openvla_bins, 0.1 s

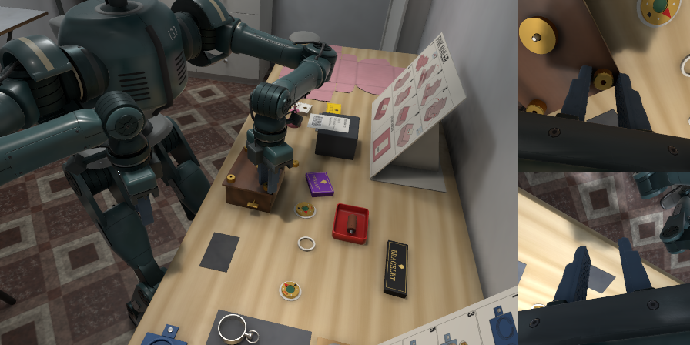R -217 73 714, -2 77 64, -52 -55 65, 31. L 20 24 857, -2 78 63, 54 54 -65, 27. Base. Camera 646, 2 -77 -63

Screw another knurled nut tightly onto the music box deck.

128 128 128 128 128 128 72 128 128 128 127 156 151 20 128 128 128
